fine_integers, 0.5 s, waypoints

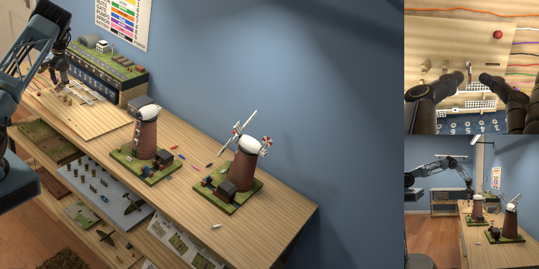R 719 583 92, 1 10 -100, 6 99 10, 26, tips 0 -26 176, 30 119 162, 0 23 178, -30 121 160. Base. Camera -250 -865 1106, 70 41 -58, 60 -78 18
71851,58311,9214,885,31343,1522,2593,0,-2590,17593,3034,11886,16206,0,2333,17826,-3034,12119,16012,0,0,0

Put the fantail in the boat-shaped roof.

71828,58192,4617,883,31331,1547,2668,0,-2574,17545,3034,12451,15639,0,2359,17890,-3034,12512,15625,-2,0,0
